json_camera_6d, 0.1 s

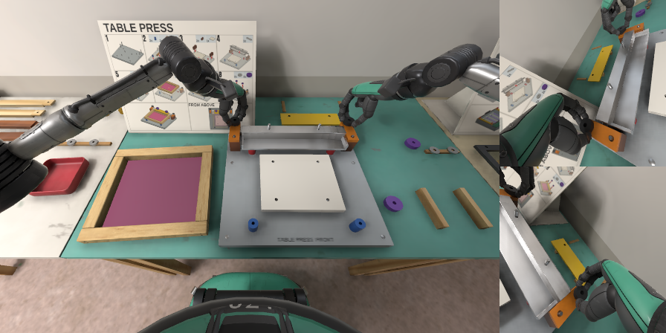R 286 -132 523, -1 58 82, -41 -75 53, 18, tips 11 31 123, 25 63 125, 5 66 125, -10 43 56, -22 42 51. L -46 -135 526, -1 57 82, -65 62 -44, 19, tips 14 -30 124, 23 -66 125, 6 -62 124, -10 -43 56, -22 -41 51. Base. Head 0 46. Camera 440, 0 -57 -82
{"right": {"position": [0.286, -0.132, 0.523], "rotation": [-0.913, 0.326, -0.244, -0.407, -0.747, 0.525], "gripper": 0.018, "thumb": [0.011, 0.031, 0.123], "index": [0.025, 0.063, 0.125], "middle": [0.005, 0.066, 0.125], "ring": [-0.010, 0.043, 0.056], "little": [-0.022, 0.042, 0.051]}, "left": {"position": [-0.046, -0.135, 0.526], "rotation": [0.759, 0.540, -0.365, -0.651, 0.620, -0.437], "gripper": 0.019, "thumb": [0.014, -0.030, 0.124], "index": [0.023, -0.066, 0.125], "middle": [0.006, -0.062, 0.124], "ring": [-0.010, -0.043, 0.056], "little": [-0.022, -0.041, 0.051]}, "base": [0.000, 0.000, 0.000], "head": [0.001, 0.808]}

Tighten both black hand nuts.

{"right": {"position": [0.289, -0.134, 0.522], "rotation": [-0.968, 0.203, -0.148, -0.251, -0.790, 0.559], "gripper": 0.003, "thumb": [0.023, 0.062, 0.110], "index": [0.021, 0.049, 0.120], "middle": [0.005, 0.048, 0.117], "ring": [-0.010, 0.044, 0.055], "little": [-0.022, 0.042, 0.051]}, "left": {"position": [-0.043, -0.134, 0.525], "rotation": [0.755, 0.543, -0.368, -0.656, 0.615, -0.438], "gripper": 0.004, "thumb": [0.015, -0.060, 0.112], "index": [0.021, -0.047, 0.119], "middle": [0.006, -0.052, 0.120], "ring": [-0.010, -0.043, 0.056], "little": [-0.021, -0.041, 0.051]}, "base": [0.000, 0.000, -0.001], "head": [0.001, 0.807]}
